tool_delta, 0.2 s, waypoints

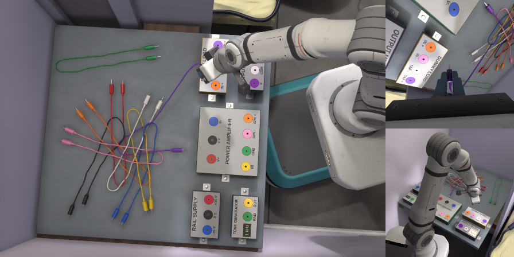R 26 1288 284, -39 92 -3, -73 -33 -60, 11. Base. Camera 1427, -1 100 10, 100 1 0

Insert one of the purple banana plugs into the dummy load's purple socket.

R491484498505486505489 B500500500
